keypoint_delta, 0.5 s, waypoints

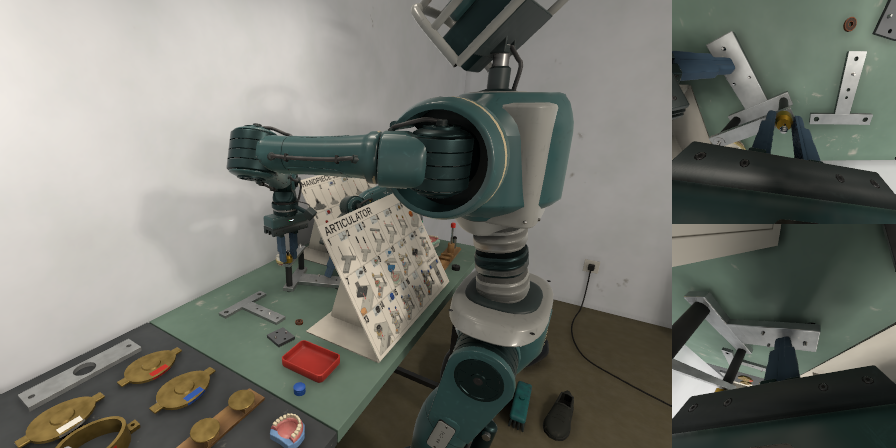R -25 478 973, -34 84 -43, 94 31 -14, 0. L -134 404 932, 1 100 -1, -75 0 -66, 24. Base. Camera 510, 0 32 95, 100 1 0

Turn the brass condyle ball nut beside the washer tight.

R499508499502502502502502502 L498501501512500522484500478 B500500500
